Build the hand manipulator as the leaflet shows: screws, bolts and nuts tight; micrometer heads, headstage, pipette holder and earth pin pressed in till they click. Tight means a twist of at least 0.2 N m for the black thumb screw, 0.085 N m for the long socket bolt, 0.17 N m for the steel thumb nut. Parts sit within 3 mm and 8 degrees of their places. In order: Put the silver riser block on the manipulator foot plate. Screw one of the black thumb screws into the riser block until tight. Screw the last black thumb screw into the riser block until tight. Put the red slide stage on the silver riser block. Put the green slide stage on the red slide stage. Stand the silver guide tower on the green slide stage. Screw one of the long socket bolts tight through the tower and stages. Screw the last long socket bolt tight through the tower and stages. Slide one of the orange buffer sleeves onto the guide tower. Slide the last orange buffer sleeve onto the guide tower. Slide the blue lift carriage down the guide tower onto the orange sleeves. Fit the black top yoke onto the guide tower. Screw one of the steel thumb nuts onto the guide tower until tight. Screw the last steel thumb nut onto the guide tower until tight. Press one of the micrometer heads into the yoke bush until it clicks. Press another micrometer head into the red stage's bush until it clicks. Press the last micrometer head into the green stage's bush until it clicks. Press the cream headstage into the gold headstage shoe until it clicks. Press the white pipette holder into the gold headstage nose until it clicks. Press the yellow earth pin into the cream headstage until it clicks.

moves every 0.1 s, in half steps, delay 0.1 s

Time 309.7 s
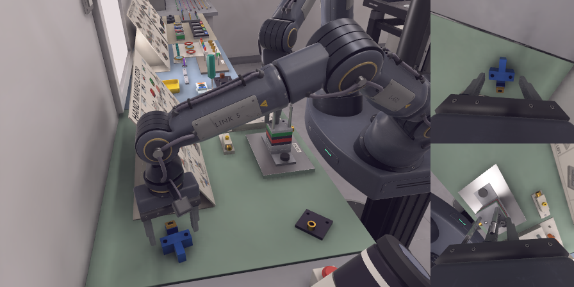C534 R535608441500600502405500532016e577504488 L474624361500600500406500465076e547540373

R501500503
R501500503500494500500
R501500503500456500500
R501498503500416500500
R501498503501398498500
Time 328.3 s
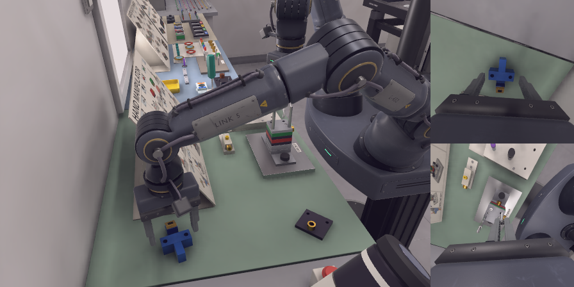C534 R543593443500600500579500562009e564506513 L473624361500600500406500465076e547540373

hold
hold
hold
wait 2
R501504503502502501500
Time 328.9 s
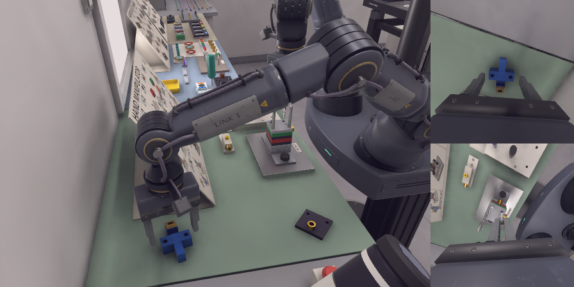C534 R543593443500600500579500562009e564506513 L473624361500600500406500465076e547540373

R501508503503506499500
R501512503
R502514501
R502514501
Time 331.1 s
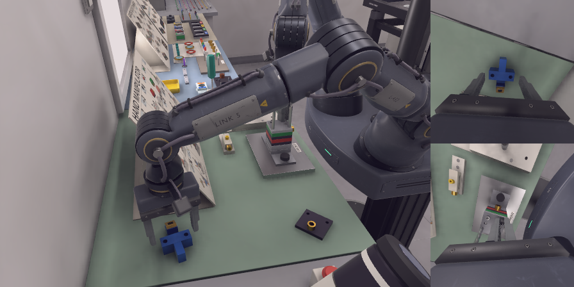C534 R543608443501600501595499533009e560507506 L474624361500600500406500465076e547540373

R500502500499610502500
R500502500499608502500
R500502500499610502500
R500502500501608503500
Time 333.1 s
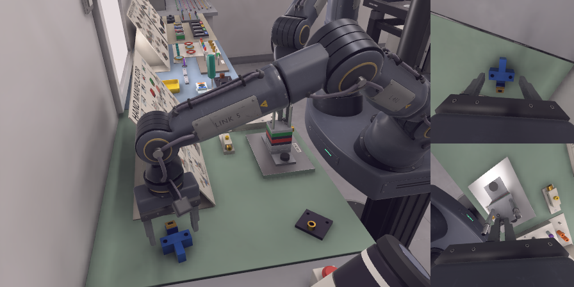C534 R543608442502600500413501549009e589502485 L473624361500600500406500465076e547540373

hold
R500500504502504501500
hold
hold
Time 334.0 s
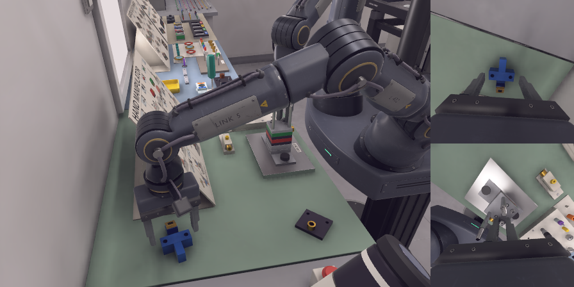C534 R543608443501600500419501558017e591503483 L473624361500600500406500465076e547540373

R502498501500454500500e503502495
R502498501498414499500
R501500503498396499500
R502500501498390499500
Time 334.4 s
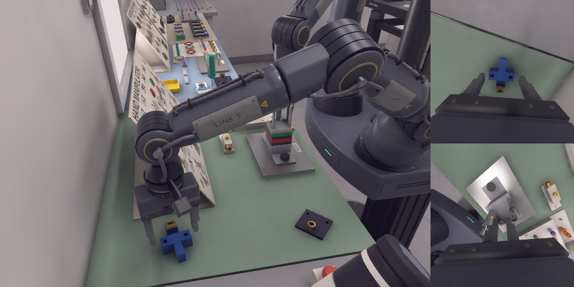C534 R543608443501600501400501510017e589502485 L473624361500600500406500465076e547540373

R502498501498388499500
R502498501498390499500
R501498503498390499500
R501498503500390500500
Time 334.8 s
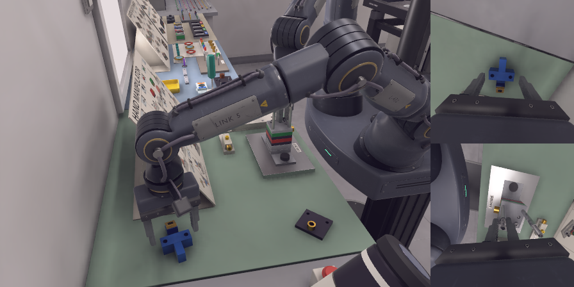C534 R543608443501600501425501434017e582502491 L473624361500600500406500465076e547540373

R504500502500388500500
R504500502498388499500
R501498503499390497500
R501498503498390499500
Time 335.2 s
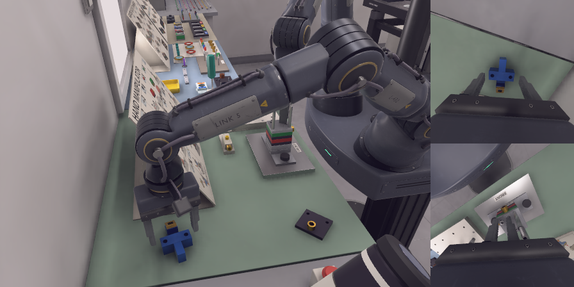C534 R543608443501600501488501401017e576502496 L474624361500600500406500465076e547540373

R502500501498392499500
R502500501500388500500
R502498501500388500500
R502498501498388499500
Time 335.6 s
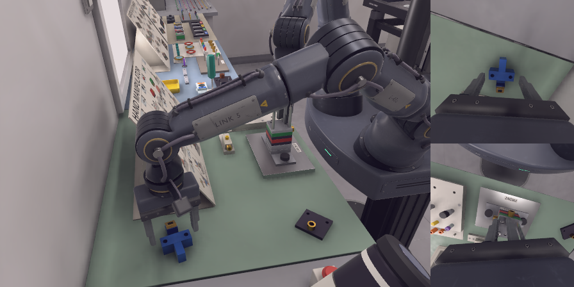C534 R543608443501600501572500431017e571504500 L473624361500600500406500465076e547540373

R501500503498392499500
R501500503500390500500
R502498501500390500500
R502498501501390498500
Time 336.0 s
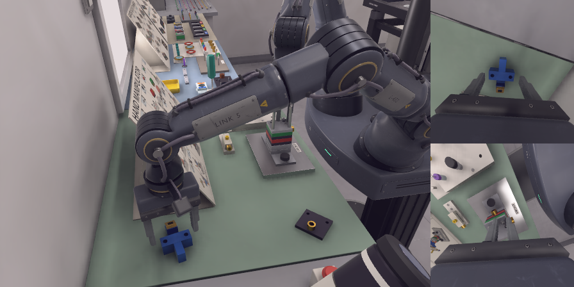C534 R543608443500600501600500495017e565505503 L473624361500600500406500465076e547540373

R501500503499390497500e480508510
R501500503498392499500
R504500502498390499500
R502500501500390500500
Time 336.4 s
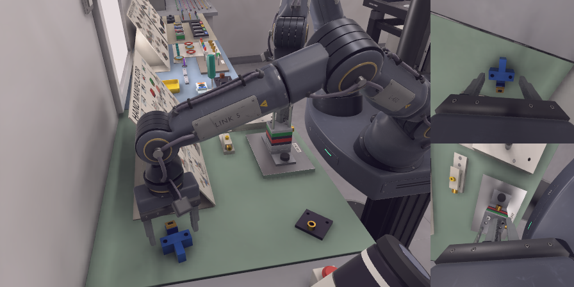C534 R543608443501600501565499576017e561507506 L474624361500600500406500465076e547540373

R502498501498390499500
R502498501498390499500
R501500503498390499500
R501500503498388499500
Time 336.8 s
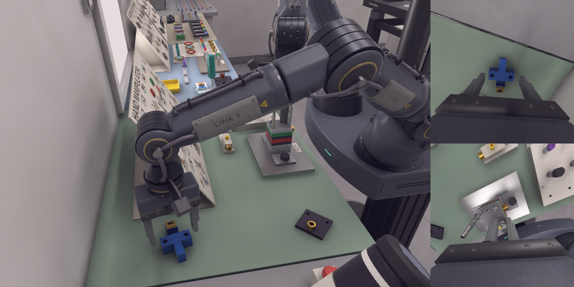C534 R543608443501600501488499599017e555510509 L473624361500600500406500465076e547540373

R502500501500390500500
R502498501500388500500e464524516
R502498501498388499500
R501500503498396499500
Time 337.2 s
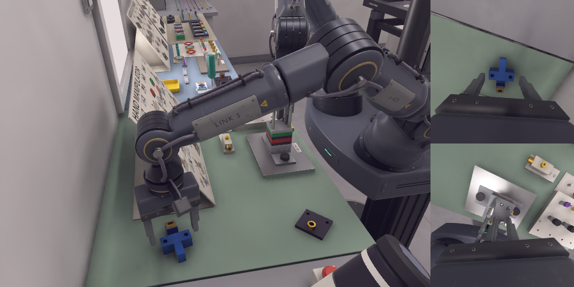C534 R543608443501600501419500559017e548515512 L473624361500600500406500465076e547540373

R502500501500418500500
R502500501500438500500e469524510
R504500502501450498500e442552519
R503500504501456498500e415588526
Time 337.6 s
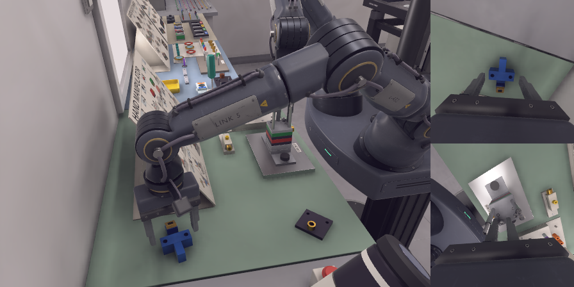C534 R543608443501600501401500511017e540521515 L474624361500600500406500465076e547540373

R499498502498474499500e435574520
hold
hold
R503500499500500500483
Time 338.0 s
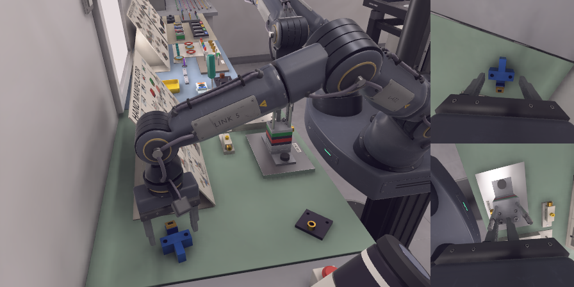C534 R543608443501600501400501499017e532530518 L473624361500600500406500465076e547540373

R502500501
hold
hold
hold
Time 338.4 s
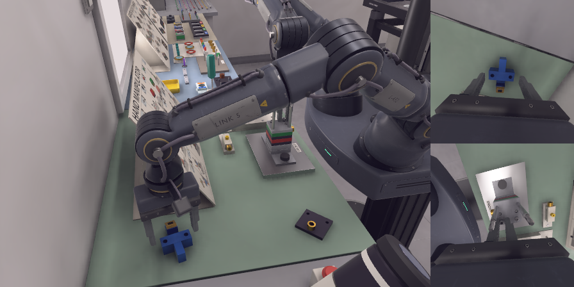C534 R543608443501600501400501499009e532531518 L474624361500600500406500465076e547540373

hold
R499498502499508502500
R499498502501546503500
R499498502501586503500
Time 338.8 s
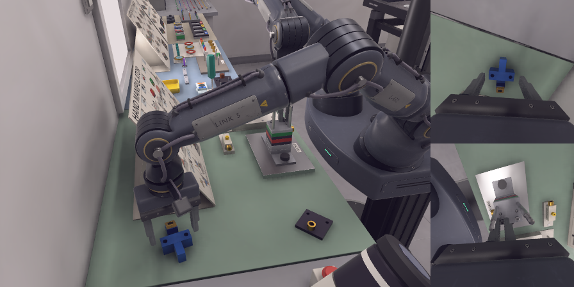C534 R543608443501600500401501512008e533529518 L473624361500600500406500465076e547540373

R499498502501608503500
R499498502501610503500
R499498502501610503500
R499498502502612501500
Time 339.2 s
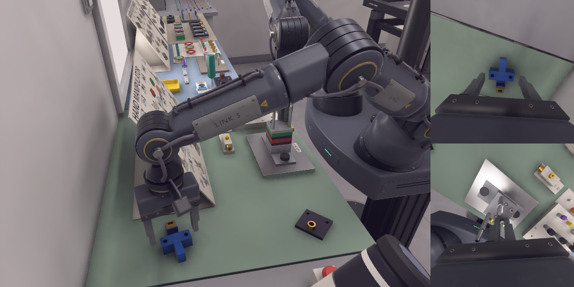C534 R543608443501600500447500585008e540522516 L474624361500600500406500465076e547540373

R499498502502612501500
R499498502501614503500e526476488
R499498502503612504500
R499498502502612501500
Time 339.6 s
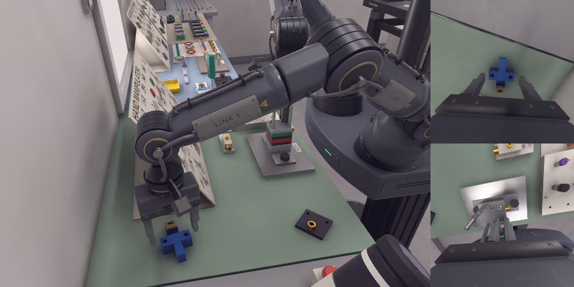C534 R543608443501600501525499597008e546516513 L473624361500600500406500465076e547540373

R499498502501612503500
R499498502501612503500
R499498502502610501500
R498498504502610501500
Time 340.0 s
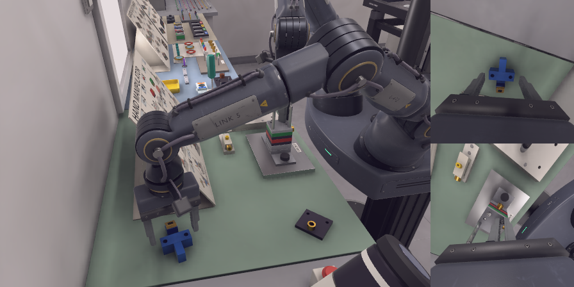C534 R543608443501600501588498548008e552512510 L474624361500600500406500465076e547540373

R498498504501612503500
R498498504501612503500
R499498502502612501500
R499498502502610501500
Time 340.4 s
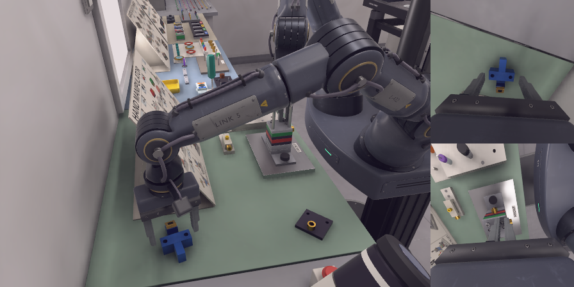C534 R543608443501600501598499480008e558508507 L474624361500600500406500465076e547540373

R499498502502612501500
R499498502501610503500
R499498502501612503500
R499498502501610503500
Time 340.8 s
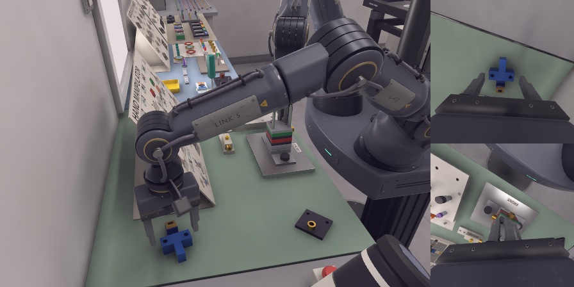C534 R543608443501600501552500415008e564506504 L474624361500600500406500465076e547540373

R501498503502612501500
R501498503502610501500
R499498502501608503500
R499498502501610503500
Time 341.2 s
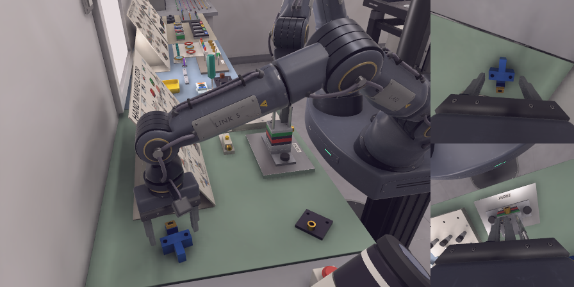C534 R543608443501600501464501407008e569504500 L474624361500600500406500465076e547540373

R499498502501610503500
R499498502501602503500
R499496502501564503500e509500495
R499496502500524500500
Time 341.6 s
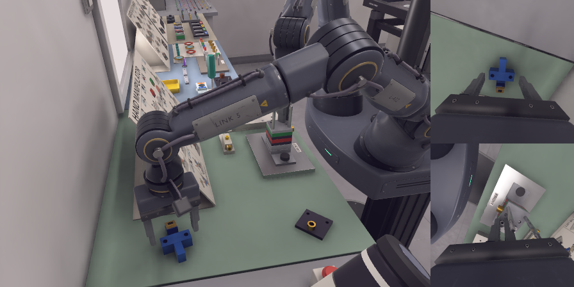C534 R543608443501600501419501442008e573503498 L474624361500600500406500465076e547540373

hold
hold
R499496502499500502510
R499496502499500502508
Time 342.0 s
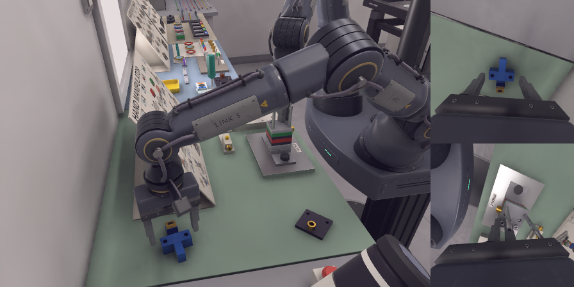C534 R543608443502600501417502444008e572503498 L473624361500600500406500465076e547540373

hold
hold
R502498501
hold
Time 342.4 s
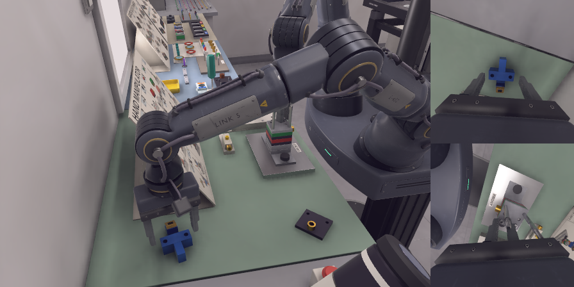C534 R543608443501600500417501444016e573503498 L473624361500600500406500465076e547540373

R504500502500490500500
R504500502500454500500
R501500503500414500500
R501498503500394500500
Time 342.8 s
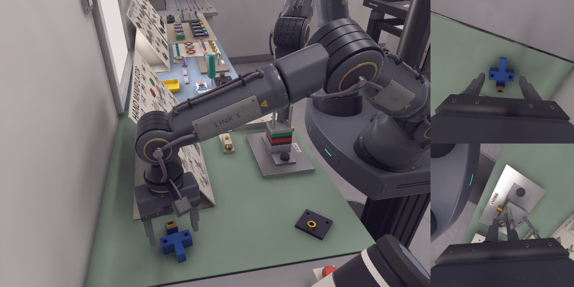C534 R543608443501600501448501414016e571504499 L473624361500600500406500465076e547540373

R501498503498390499500
R502498501498392499500
R501500503498390499500
R502500501500392500500
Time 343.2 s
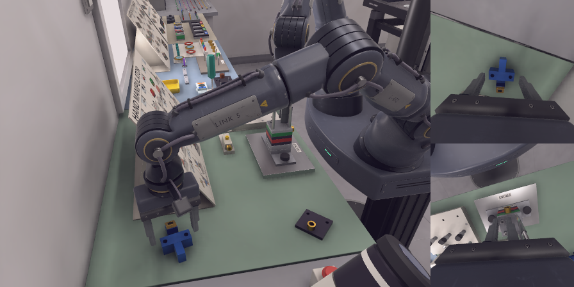C534 R543608443501600500526500403016e566505503 L473624361500600500406500465076e547540373

R502500501500390500500
R502498501501392498500
R501498503501392498500
R501500503498390499500
